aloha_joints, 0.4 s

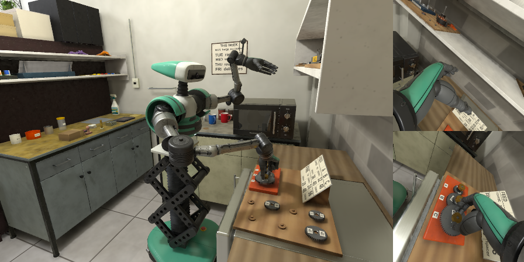R joints 72 49 -71 91 100 -64 -45, 514 -135 922, -1 -1 -100, 20 98 -1, 28, tips 15 27 125, 24 72 125, 6 67 125, -10 40 66, -21 39 60. L joints 93 50 -28 121 53 -107 120, 470 211 1399, 73 -55 -41, -59 -81 4, 96, tips 15 12 123, 21 -106 124, 4 -106 125, -13 -107 122, -28 -104 102. Torso joints 273. Base. Camera 593 -1079 1409, -39 88 -28, 92 40 -3
[1.615, 0.871, -0.481, 2.119, 0.917, -1.867, 2.089, 1.00, 0.015, 0.012, 0.123, 0.021, -0.106, 0.124, 0.004, -0.106, 0.125, -0.013, -0.107, 0.122, -0.028, -0.104, 0.102, 1.262, 0.859, -1.239, 1.590, 1.748, -1.114, -0.777, 0.29, 0.015, 0.027, 0.125, 0.024, 0.072, 0.125, 0.006, 0.067, 0.125, -0.010, 0.040, 0.066, -0.021, 0.039, 0.060, 0.273, 0.000, 0.000, 0.000]

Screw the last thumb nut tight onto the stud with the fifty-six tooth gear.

[1.612, 0.873, -0.480, 2.121, 0.917, -1.866, 2.089, 1.00, 0.015, 0.012, 0.123, 0.021, -0.106, 0.124, 0.004, -0.106, 0.125, -0.013, -0.107, 0.122, -0.028, -0.104, 0.102, 1.268, 0.862, -1.250, 1.591, 1.749, -1.108, -0.774, 0.08, 0.017, 0.047, 0.118, 0.023, 0.062, 0.123, 0.006, 0.057, 0.122, -0.010, 0.040, 0.063, -0.021, 0.039, 0.058, 0.273, 0.000, 0.000, 0.000]
